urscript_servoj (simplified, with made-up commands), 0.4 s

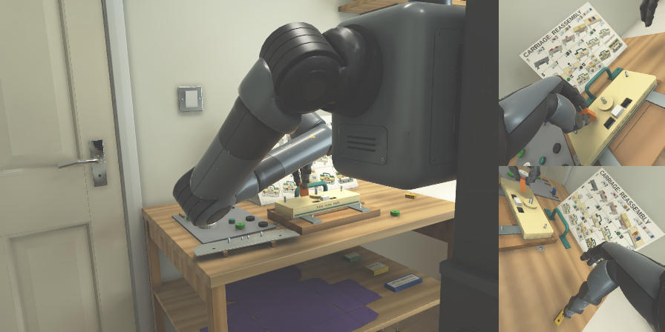R joints 48 109 -69 112 121 -31 -31, 499 -437 124, -1 0 -100, 85 53 -1, 96, tips 16 -9 123, 29 103 124, 6 103 125, -18 103 121. L joints 37 26 -61 117 9 -78 63, 500 -82 110, 11 -13 -99, -94 32 -14, 8, tips 17 -34 123, 25 -59 125, 6 -58 125, -13 -42 57. Torso joints 678. Base. Camera -366 546 356, 87 -46 -18, -47 -88 -4
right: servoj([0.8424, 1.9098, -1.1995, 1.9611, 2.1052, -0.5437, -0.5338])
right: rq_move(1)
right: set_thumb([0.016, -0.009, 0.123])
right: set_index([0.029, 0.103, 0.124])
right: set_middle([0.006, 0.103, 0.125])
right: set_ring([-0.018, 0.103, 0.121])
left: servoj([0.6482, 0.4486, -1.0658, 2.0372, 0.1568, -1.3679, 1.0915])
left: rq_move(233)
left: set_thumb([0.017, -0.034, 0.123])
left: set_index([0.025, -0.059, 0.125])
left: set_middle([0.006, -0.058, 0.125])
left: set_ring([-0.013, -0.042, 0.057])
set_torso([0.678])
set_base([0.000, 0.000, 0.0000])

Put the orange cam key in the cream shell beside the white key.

right: servoj([0.8425, 1.9093, -1.1994, 1.9611, 2.1040, -0.5436, -0.5326])
right: rq_move(3)
right: set_middle([0.006, 0.103, 0.124])
right: set_ring([-0.017, 0.104, 0.121])
left: servoj([0.6215, 0.2962, -1.1664, 1.9935, -0.0809, -1.5796, 1.3332])
left: rq_move(255)
left: set_thumb([0.020, -0.054, 0.116])
left: set_index([0.024, -0.049, 0.121])
left: set_middle([0.006, -0.049, 0.120])
left: set_ring([-0.013, -0.041, 0.058])
set_base([0.000, 0.000, -0.0001])
